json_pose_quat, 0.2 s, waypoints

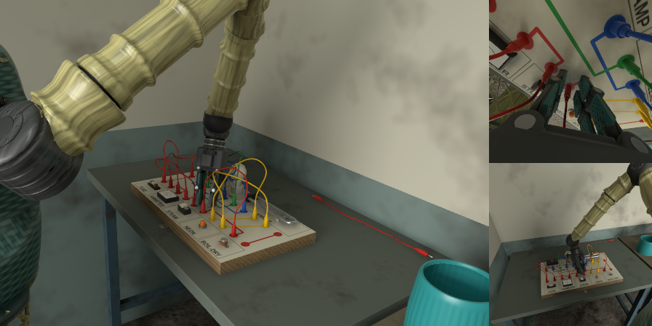R 601 -229 61, -32 -6 -94, 19 -98 0, 24. Base. Camera -362 -818 566, 85 42 -33, 46 -89 5
{"arm": {"position": [0.601, -0.229, 0.061], "rotation": [0.015, 0.982, 0.094, -0.166], "gripper": 0.024}, "base": [0.000, 0.000, 0.000]}

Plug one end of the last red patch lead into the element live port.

{"arm": {"position": [0.610, -0.227, 0.083], "rotation": [0.012, 0.986, 0.094, -0.137]}}
